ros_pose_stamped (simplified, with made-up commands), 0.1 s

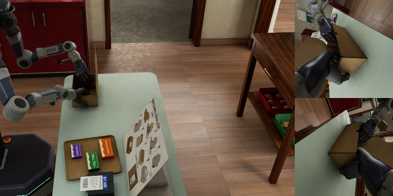R 506 -101 762, 61 0 -80, 4 100 3, 6, tips 14 34 124, 21 55 124, 4 56 125, -12 56 122, -27 57 109. L 514 104 775, 53 -2 -85, 0 100 -2, 28, tips 15 -23 124, 21 -67 125, 4 -67 125, -13 -64 122, -28 -66 109. Base. Camera 598 -1757 2054, 12 79 -60, 99 -13 4
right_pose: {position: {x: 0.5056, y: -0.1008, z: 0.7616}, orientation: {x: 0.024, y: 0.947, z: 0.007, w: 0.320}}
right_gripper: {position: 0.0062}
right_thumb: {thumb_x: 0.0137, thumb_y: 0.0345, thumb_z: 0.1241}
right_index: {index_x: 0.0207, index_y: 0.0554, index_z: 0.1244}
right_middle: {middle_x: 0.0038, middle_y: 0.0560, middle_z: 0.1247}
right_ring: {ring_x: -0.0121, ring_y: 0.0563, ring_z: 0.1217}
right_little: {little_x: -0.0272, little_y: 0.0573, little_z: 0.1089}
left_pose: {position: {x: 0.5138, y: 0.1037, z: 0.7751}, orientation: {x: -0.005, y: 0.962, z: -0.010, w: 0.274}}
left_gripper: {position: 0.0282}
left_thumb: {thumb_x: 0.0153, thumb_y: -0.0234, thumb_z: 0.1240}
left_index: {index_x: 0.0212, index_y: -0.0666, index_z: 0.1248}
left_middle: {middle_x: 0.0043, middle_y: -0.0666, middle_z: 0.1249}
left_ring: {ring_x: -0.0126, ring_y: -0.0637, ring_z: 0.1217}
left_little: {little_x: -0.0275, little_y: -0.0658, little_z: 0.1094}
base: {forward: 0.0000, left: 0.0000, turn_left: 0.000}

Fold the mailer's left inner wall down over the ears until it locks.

right_pose: {position: {x: 0.5067, y: -0.1019, z: 0.7536}, orientation: {x: 0.021, y: 0.944, z: 0.006, w: 0.328}}
right_gripper: {position: 0.0000}
right_thumb: {thumb_x: 0.0159, thumb_y: 0.0435, thumb_z: 0.1217}
right_index: {index_x: 0.0206, index_y: 0.0537, index_z: 0.1240}
right_middle: {middle_x: 0.0040, middle_y: 0.0550, middle_z: 0.1239}
right_ring: {ring_x: -0.0128, ring_y: 0.0555, ring_z: 0.1212}
right_little: {little_x: -0.0270, little_y: 0.0572, little_z: 0.1088}
left_pose: {position: {x: 0.5150, y: 0.1029, z: 0.7652}, orientation: {x: -0.005, y: 0.950, z: -0.012, w: 0.312}}
left_gripper: {position: 0.0101}
left_thumb: {thumb_x: 0.0163, thumb_y: -0.0344, thumb_z: 0.1220}
left_index: {index_x: 0.0212, index_y: -0.0623, index_z: 0.1242}
left_middle: {middle_x: 0.0043, middle_y: -0.0645, middle_z: 0.1239}
left_ring: {ring_x: -0.0126, ring_y: -0.0624, ring_z: 0.1217}
left_little: {little_x: -0.0275, little_y: -0.0637, little_z: 0.1094}
